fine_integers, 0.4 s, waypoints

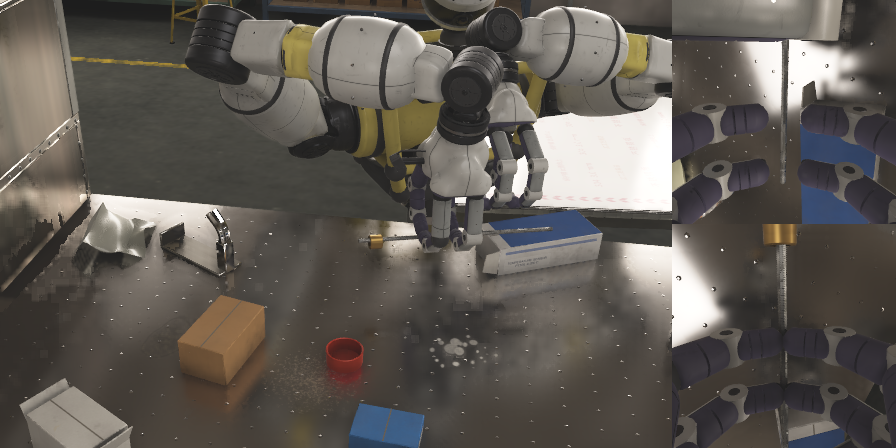R 600 -319 1158, -20 0 -98, -96 19 19, 0, tips 29 -12 211, 29 12 211, -29 12 211, -29 -13 211. L 607 -178 1192, 52 -13 -85, -84 14 -53, 28, tips 29 27 210, 29 -27 210, -29 -27 210, -29 26 210. Camera 1726 -995 1938, -80 33 -50, 38 92 1
60041,-31852,115846,18941,-23057,-1864,0,2948,-1238,21090,2948,1174,21124,-2948,1192,21117,-2948,-1258,21135,60674,-17824,119173,-17608,21012,-6455,2784,2948,2685,21046,2948,-2658,21021,-2948,-2658,21021,-2948,2645,21022

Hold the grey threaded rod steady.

60027,-31843,115922,18944,-23062,-1863,59,2948,58,20187,2948,-974,19775,-2948,-1104,19619,-2948,996,19689,63007,-18521,115280,-17606,21014,-6455,2805,2948,2670,21042,2948,-2688,21036,-2948,-2687,21036,-2948,2675,21038
